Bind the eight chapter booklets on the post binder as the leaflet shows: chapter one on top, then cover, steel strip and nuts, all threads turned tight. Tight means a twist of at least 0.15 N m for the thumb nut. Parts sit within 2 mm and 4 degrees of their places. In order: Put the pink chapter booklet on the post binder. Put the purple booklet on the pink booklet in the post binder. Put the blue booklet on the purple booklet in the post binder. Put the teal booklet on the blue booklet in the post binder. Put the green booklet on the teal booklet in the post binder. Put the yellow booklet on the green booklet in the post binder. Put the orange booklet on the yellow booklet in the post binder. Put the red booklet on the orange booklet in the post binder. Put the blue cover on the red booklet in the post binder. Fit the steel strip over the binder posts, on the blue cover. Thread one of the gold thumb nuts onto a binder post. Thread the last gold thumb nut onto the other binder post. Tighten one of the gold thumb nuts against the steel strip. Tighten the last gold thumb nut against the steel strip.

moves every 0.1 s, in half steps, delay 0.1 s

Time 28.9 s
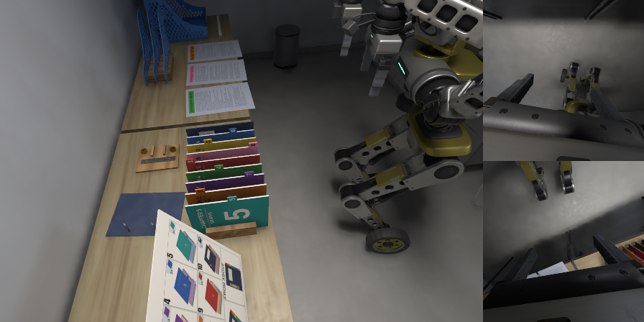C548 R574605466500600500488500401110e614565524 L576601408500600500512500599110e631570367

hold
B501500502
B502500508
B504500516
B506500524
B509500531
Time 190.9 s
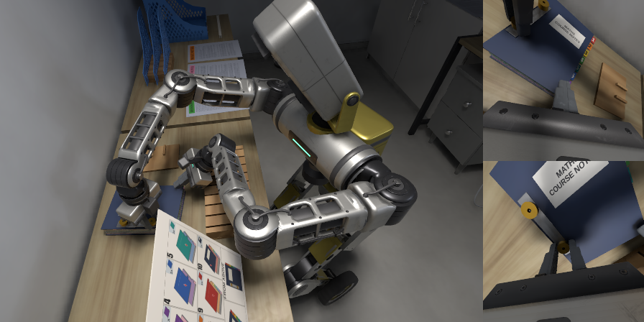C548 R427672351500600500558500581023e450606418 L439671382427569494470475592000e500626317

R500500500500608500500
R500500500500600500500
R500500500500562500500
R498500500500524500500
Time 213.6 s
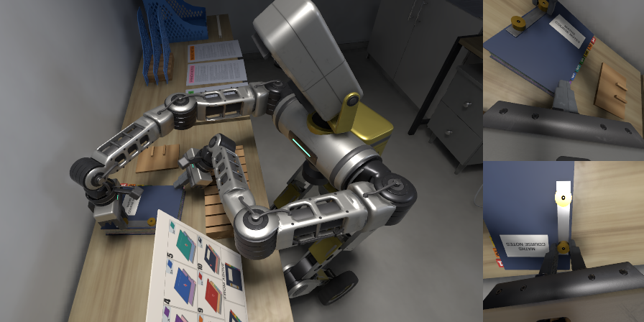C548 R407671351500600501500501400022e450619408 L439671382427569494470475592000e500626317

R498500500500610502500
R498500500500610500500
R498500500498610500500
R498500500500612502500
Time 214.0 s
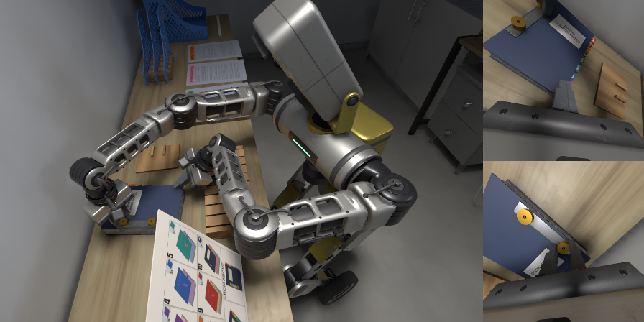C548 R407671351500600500427500431022e451618408 L439671382427569494470475592000e500626317

R498500500500612502500
R498500500500610502500
R498500500498610502500
R498500500500612502500
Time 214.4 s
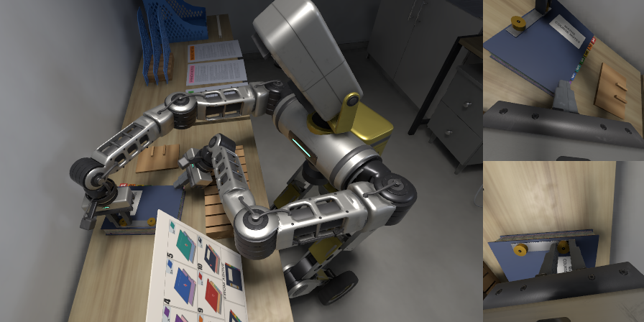C548 R407671351500600500400500507022e451618408 L439671382427569494470475592000e500626317

R498500500500612500500
R500500500500610500500e502490500
R500500500500610502500
R500500500500612502500
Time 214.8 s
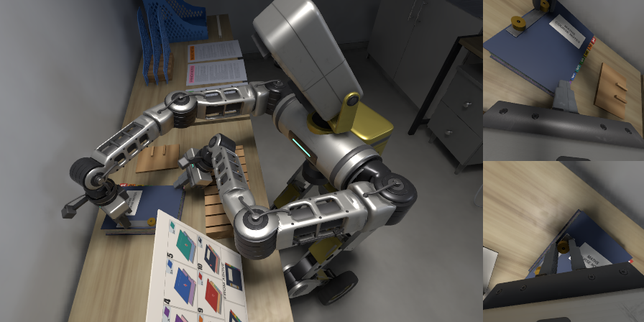C548 R407671351500600500437500578022e451616408 L439671382428569494470475592000e500626317

R500500500500612500500
R500500500500610500500
R500500500500610500500
R500500500500612500500
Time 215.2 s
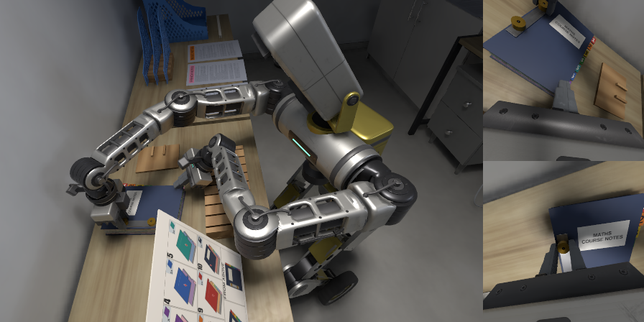C548 R407671351500600500514500599022e451616408 L439671382427569494470475592000e500626317

R500500500500612500500
R500500500500610500500
R500500500500610500500
R500500500500612500500
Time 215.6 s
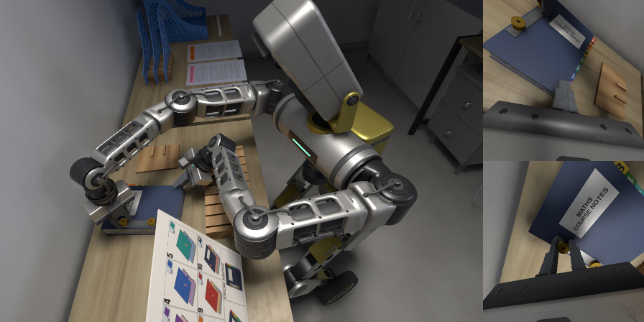C548 R407671351500600501582500557022e451615408 L439671382427569494470475592000e500626317

R500500500500612502500
R500500500500610502500
R500500500498602500500
R500500500498566500500e502490500
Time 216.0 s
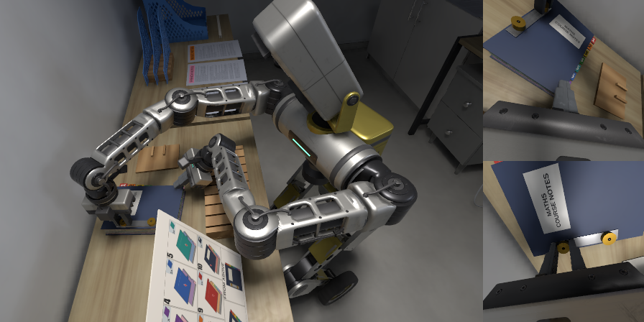C548 R407671351500600500598500480022e451614408 L439671382427569494470475592000e500626317

hold
hold
hold
R500500500502454500510
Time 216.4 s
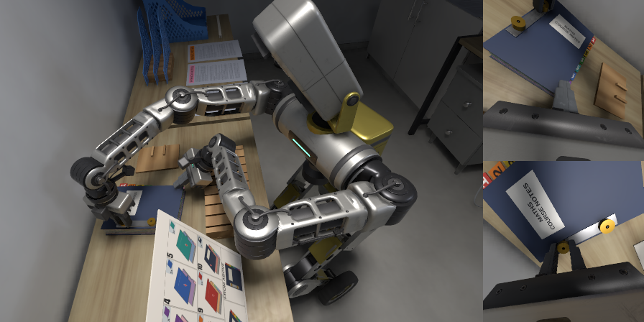C548 R407671351500600500595500470022e452613408 L439671382427569494470475592000e500626317

R500500500502410500509
R498500500500390500500
R498502502500390500500
R500502502500390500500
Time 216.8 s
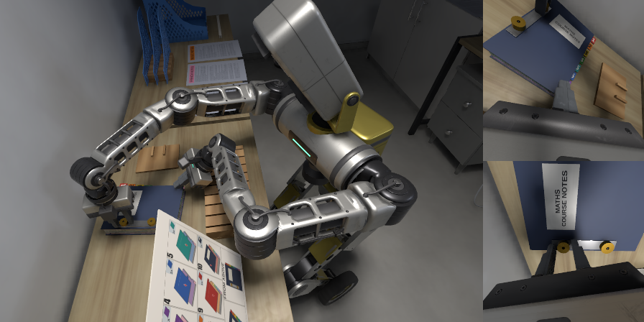C548 R407671351499600500591500542031e451614408 L439671382427569494470475592000e500626317

R500500500500388500500
R500500500502388500500
R500500500502390500500
R500500498500390500500
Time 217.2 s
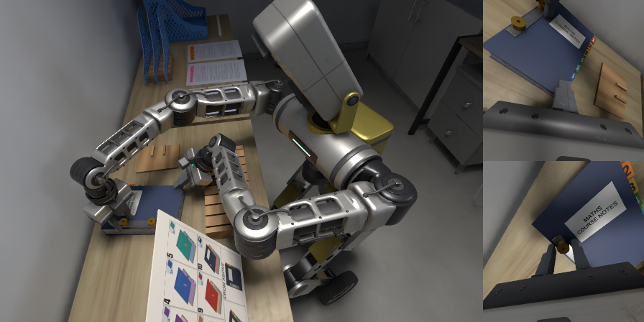C548 R407671351499600500531500595031e451616408 L439671382427569494470475592000e500626317

R498502500500390500500
R498502500500388500500
R500500500500388500500
R500500500500390500500
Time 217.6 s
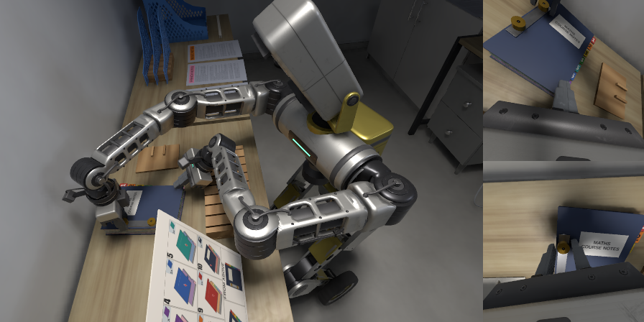C548 R407671351499600500451500587031e451617409 L439671382427569494470475592000e500626317

R500500500502390500500
R498500500502390500500
R500500500500388498500
R500502500500388498500
